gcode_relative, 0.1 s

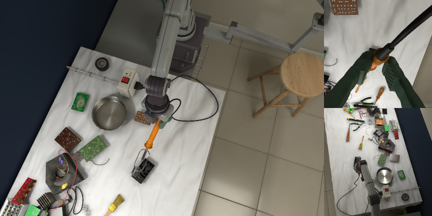R 466 50 969, 18 6 -98, 25 96 11, 16. Camera 612 112 1692, -26 -9 -96, -32 95 0

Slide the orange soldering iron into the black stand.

G91 G1 X0.8 Y0.3 Z-0.8 A0.0 B0.0 C0.0 S0.0
